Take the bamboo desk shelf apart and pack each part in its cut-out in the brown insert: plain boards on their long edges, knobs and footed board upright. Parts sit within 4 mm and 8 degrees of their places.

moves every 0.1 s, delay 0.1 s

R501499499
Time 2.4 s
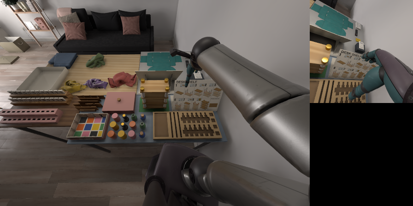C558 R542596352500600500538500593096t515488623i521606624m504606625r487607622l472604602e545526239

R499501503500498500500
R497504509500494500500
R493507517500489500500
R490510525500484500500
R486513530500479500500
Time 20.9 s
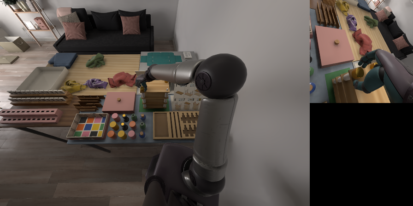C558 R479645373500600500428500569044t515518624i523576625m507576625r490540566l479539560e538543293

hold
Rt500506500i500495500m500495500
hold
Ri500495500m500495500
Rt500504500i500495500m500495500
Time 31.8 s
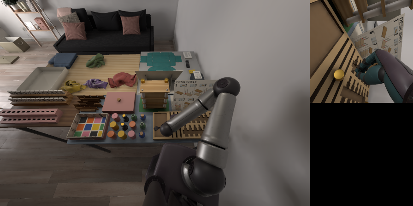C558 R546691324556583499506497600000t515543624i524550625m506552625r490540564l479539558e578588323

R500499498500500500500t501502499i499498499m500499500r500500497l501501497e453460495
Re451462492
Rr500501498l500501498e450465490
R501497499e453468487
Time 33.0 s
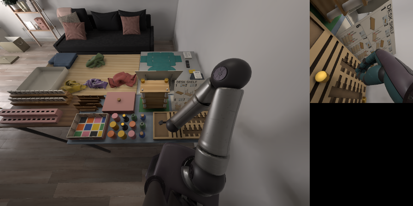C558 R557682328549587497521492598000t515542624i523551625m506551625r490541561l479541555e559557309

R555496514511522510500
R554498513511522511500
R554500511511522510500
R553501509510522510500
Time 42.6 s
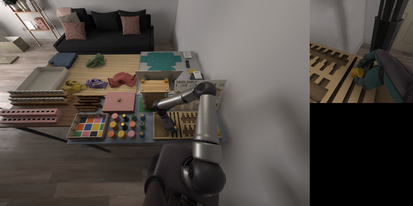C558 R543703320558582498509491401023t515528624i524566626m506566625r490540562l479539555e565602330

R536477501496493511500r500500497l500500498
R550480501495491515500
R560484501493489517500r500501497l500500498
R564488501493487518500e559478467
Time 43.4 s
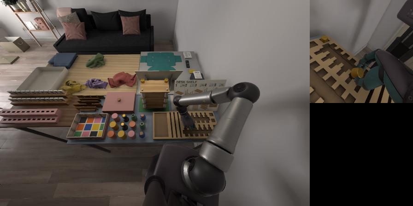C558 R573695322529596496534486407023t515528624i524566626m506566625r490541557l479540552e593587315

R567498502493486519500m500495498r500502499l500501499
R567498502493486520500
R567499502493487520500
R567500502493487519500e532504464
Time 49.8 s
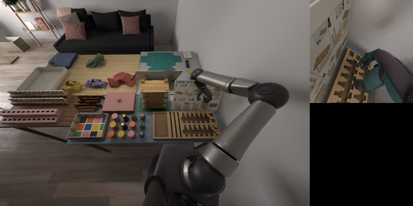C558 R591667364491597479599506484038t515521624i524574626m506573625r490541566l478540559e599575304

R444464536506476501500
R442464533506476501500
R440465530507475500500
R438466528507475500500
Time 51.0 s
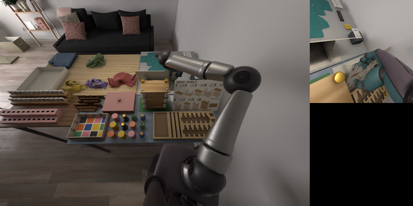C558 R533637392501600496578502562038t515521624i524574626m506573625r490541566l478540559e574566313

R480510505503491501500
hold
hold
hold
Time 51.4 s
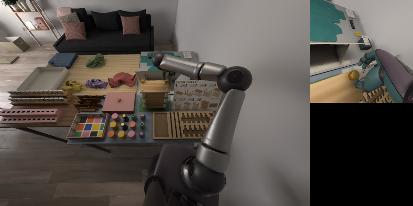C558 R524639395500600500569500572038t515521624i524574626m506573625r490541566l478540559e572569315

R500499498
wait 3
R501499498
R502499497
hold
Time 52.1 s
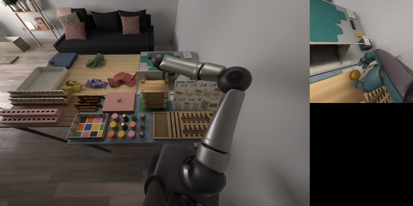C558 R523640395500600500569500572038t515521624i524574626m506573625r490541566l478540559e572569315

hold
hold
R501505498t500497500i500503500m500503500
R501512498500500499500
R502516498
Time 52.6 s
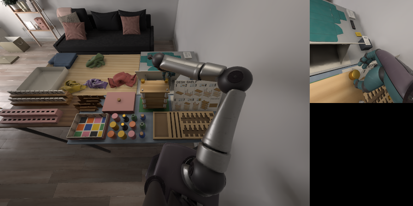C558 R524640394500600500569500572039t515520624i524574626m506574625r490541566l478540559e572569315

R501516498
R501511498
hold
hold
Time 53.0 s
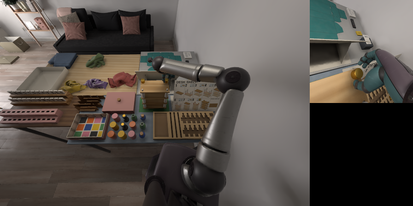C558 R524645394501600500569499572044t514518624i524577626m506576625r490541566l478540559e572570316

hold
hold
Rt501505500i500494500m500495500
hold
Rt500505500i500494500m500495500
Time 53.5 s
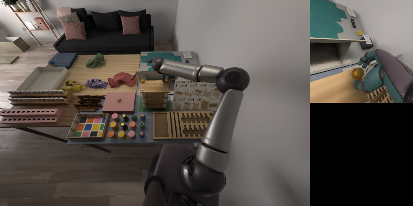C558 R524646394501600500569499572042t515519624i524576626m506575625r490541566l478540559e572571316

Rt500504500i500493500m500495500
Rt500503500i500494500m500495500
Rt500503500i500493500m500495500
Rt500504500i500493499m500495500
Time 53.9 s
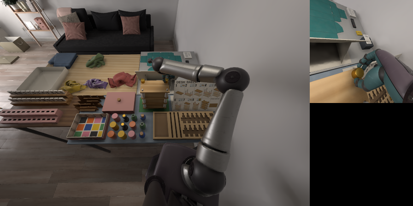C558 R524646394501600500569499572028t515524624i524567626m506568625r490541566l478540559e572571316

Rt500499500i500498499m500495500
Rm500495500
Rm500497500
Rt501508499i499496499m500499499r500500499
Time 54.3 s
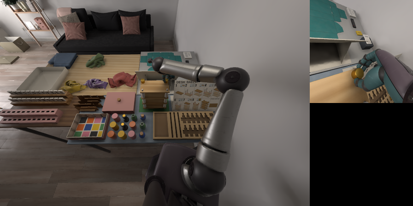C558 R524646394501600500569499572026t515523625i524565625m506563626r490541566l478540559e572571316

Rt501514497i499494499m500498498r500500497l501500498
R500497499i499494499m500497498
R501493499i499493498m500496498r500500497l501501497
R503486498500501500500t501510498r500500497
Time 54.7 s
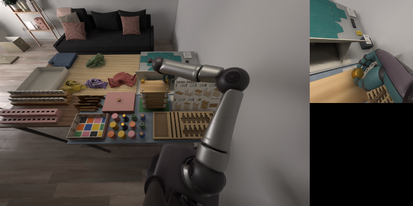C558 R524646394501600500569499572023t515526624i524565626m506563625r490541564l479540558e572571316

R506480495i499492498l501500498
R516483489500504500500r500500497l500500498
R532492481500507500500
R546506473500510500500i499493498r500500497l500500498
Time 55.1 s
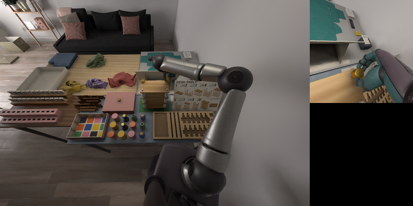C558 R525642394501600500570499572023t515525624i524564626m506563625r490541561l479540556e573568314

R556516469500512500500
R559524466500513500500r500501497l500501498
R560529465500513500500e534497477
R560531465500513500500e533499478
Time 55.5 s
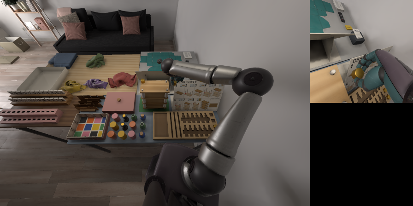C558 R541645385501600500578499562023t515525624i524564626m506563625r490541558l479540553e582564308

R559532465500513500500r499501499l500501499e532501478
R559532465500513500500
R559533465500513500500
R559533466500513500500
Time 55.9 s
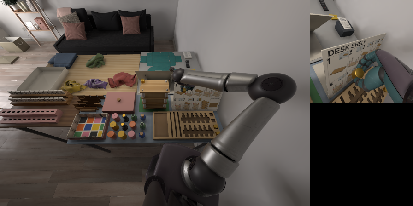C558 R560655375501600500586499551023t515525624i524564626m506563625r490542556l478542552e592564300

R559534466500513500500
R559534466500513500500e527508481
R559534465500513500500
R559533465500513500500
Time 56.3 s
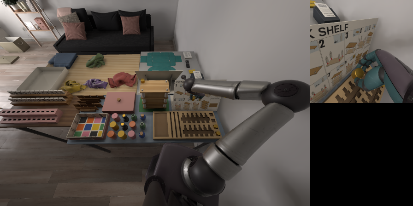C558 R579666364501600500593499538023t515525624i524564626m506563625r490542556l478542551e600565294

R559533466500513500500
R559534466500513500500e525514481
R558535466500513500500e525516481
R557536466500512500500e525519482
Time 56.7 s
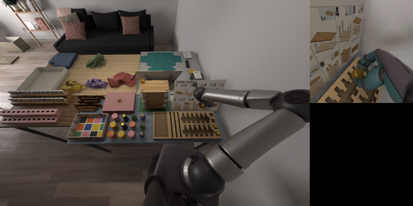C558 R595675355500600500597500526023t515525624i524564626m506563625r490542556l478542551e608568288

R556537467500512500500e524520484
R553539469500512500500e523523486
R549541471500511500500
R540540476500509500500
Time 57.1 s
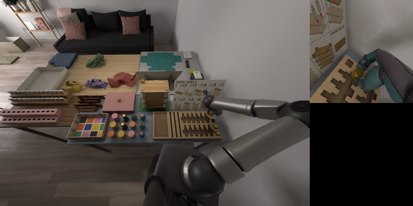C558 R616689344500600500599500511023t515525624i524564626m506563625r490542556l478542551e616574283

R527536483
R516527490500503499500t501512497r500501499
R507516495
hold
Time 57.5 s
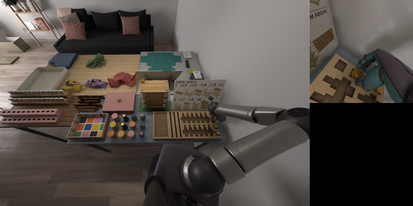C558 R624699338500600500600500503023t515525624i524564626m506563625r490542556l478542551e618580281

R500502498500501500500i498492498
hold
hold
hold
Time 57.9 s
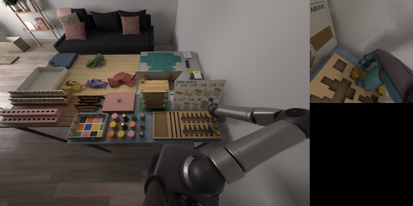C558 R627702338500600500600500502023t514526624i524564626m506563625r490543556l478542551e621583282

Rt501510498i499493498
R499499500
hold
R498499501m500497499
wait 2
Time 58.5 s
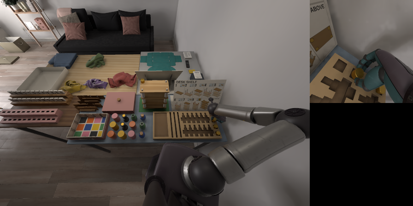C558 R627702338500600500600500502023t514525624i524564626m506563625r490543556l478542551e621583282

hold
R500500499
R501501497502500498500
R501503496503500497500
R501504496
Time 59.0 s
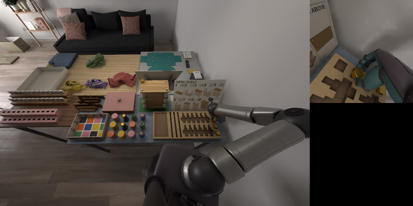C558 R627703338500600500600500502023t514525624i524564626m506563625r490543556l478542551e621583282

R500506497
R500506499
R500507499
R500507499
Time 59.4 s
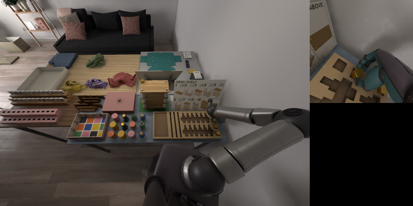C558 R627704337503600502600497502023t514525624i524564626m506563625r490543556l478542551e621585283

hold
hold
hold
R499500500
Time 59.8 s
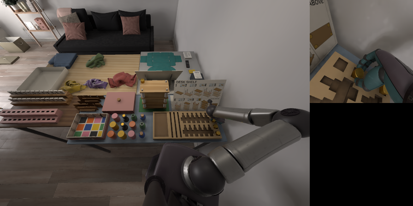C558 R627706337503600502600497502023t514525624i524564626m506563625r490543556l478542551e622586283

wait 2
Rt502509498i499494498
Rt501503500i500498500m500499500
Rt500499500i500501500m500501500
Rt500497500i500503500m500503500
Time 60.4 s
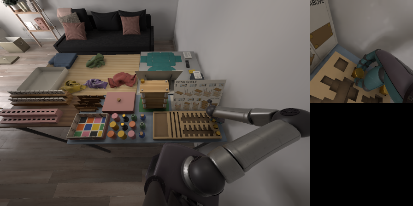C558 R627706337503600502600497502024t514525624i524565626m506564625r490543556l478542551e621586284

Rt500495500i500505500m500505500
Rt500493500i500510500m500509500r500499502l500500502
Rt500497500i500507500r500498506l501498505
Rt501500500r500499505l500498503
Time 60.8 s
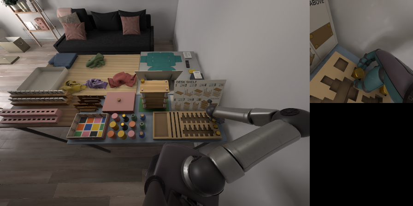C558 R627706337503600502600497502037t514519624i524572626m506571625r490542557l478542552e621586284

R500498499i500500499r500499503l501498505
R498490499r500498503e500495496
R496479500r500498504l501499504e498486493
R486466504500498500500l500500502e493477493
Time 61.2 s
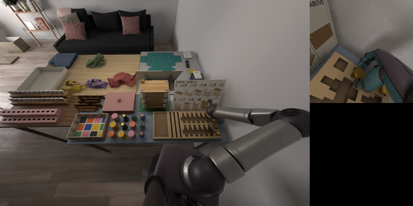C558 R627705337503600502600497502038t515520624i524573625m506574625r490540562l479539558e621586283

R474458509500496500500r500500502
R461454514500494500500r500501501
R452453517500493500500r500501501
R447454519500492500500r500501501
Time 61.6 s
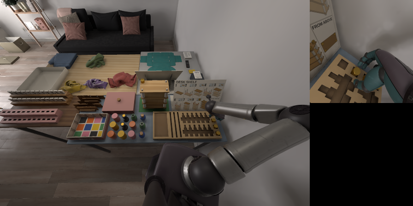C558 R619692341503600502600497506038t515520624i524573625m506574625r490540565l478539559e618578282

R444455520499492500500e476473510
R443456520499491500500e477477511
R443457520499491500500
R442458521500491500500
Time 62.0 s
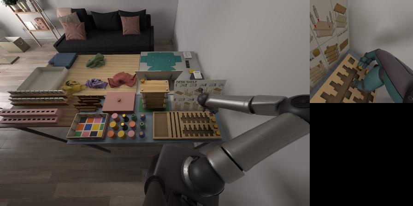C558 R602678347503600502599497515038t515520624i524573625m506574625r490540566l478539559e611568285

R441460521500491501500
R440461522500491501500
R440461522499491501500e475489515
R440463522499491500500e475492517
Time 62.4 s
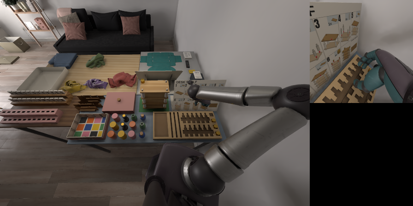C558 R583666354502600502597497525038t515520624i524573625m506574625r490540566l478539559e602562289

R439464522499491500500e475494519
R438466522500490500500
R437467522500490501500
R437469522500490501500
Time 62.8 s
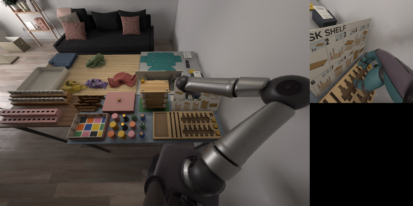C558 R566655360502600502594497533038t515520624i524573625m506574625r490540566l478539559e594559294

R436471523500490501500
R435473524499490500500
R435475524499490500500e465508528
R434478524500490500500e463511529
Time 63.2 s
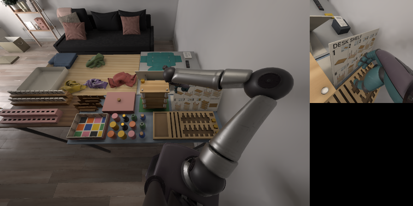C558 R546646368502600501590498543038t515520624i524573625m506574625r490540566l478539559e584559302

R434480524500490501500
R433482524500490501500
R433484524500490500500
R432486524500490500500
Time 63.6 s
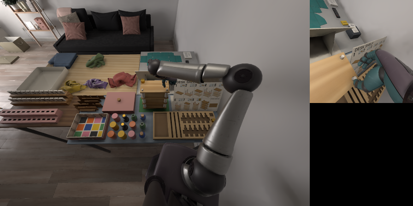C558 R522639377501600500584499554038t515520624i524573625m506574625r490540566l478539559e572562311

R432489524500490500500
R432491524500489501500
R433493524500489501500
R434497523500490501500
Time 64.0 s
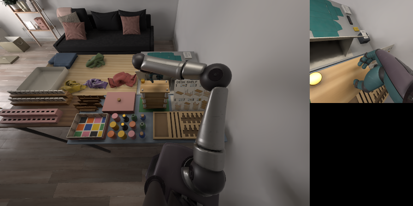C558 R500635385501600500577499563038t515520624i524573625m506574625r490540566l478539559e556568318

R438502522500490500500
R451510517501492500500
R466516511
R482514505501497501500
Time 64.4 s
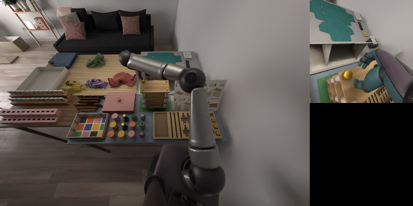C558 R481637392501600499570500571038t515520624i524573625m506574625r490540566l478539559e539575322

hold
hold
R499500499
hold
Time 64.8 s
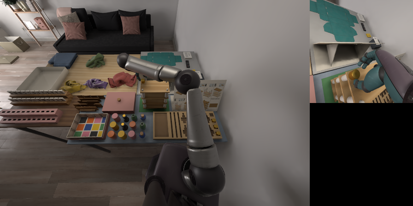C558 R478640393501600500569500572038t515520624i524573625m506574625r490540566l478539559e535579323

hold
R502506498t500497500i500503500m500503500
R502512498
R502516498
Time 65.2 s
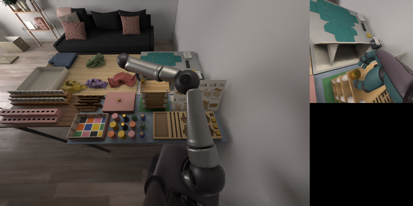C558 R478641393500600500569500572041t515519624i524575625m506575625r490540566l478539559e535579323

R502515498
R501510498
hold
hold
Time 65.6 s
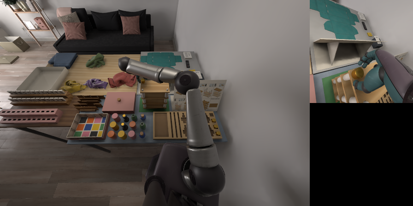C558 R478645393500600500569500572044t515517624i524576625m506577625r490540566l478539559e535581324

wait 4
R502499498
hold
hold
hold
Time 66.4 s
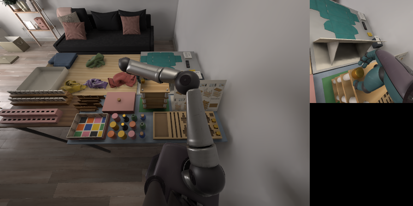C558 R478646393501600500569500572044t515517624i524576625m506577625r490540566l478539559e535581324

hold
Rt500506500i500496500m500495500
hold
Ri500496500m500495500
Rt500504500i500496500m500495500
Rt500504500i500496500m500495500
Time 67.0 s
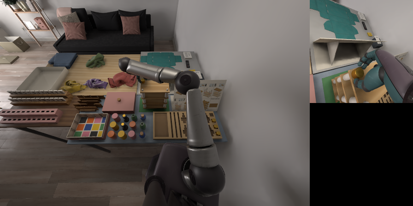C558 R478646393500600500569500572035t515523624i524573625m506572625r490540566l478539559e535581324

Rt500504500i500496500m500495500
Rt500504500i500496500m500495500
Rt500505500i500496500m500495500
Rt500499500i500496500m500495500
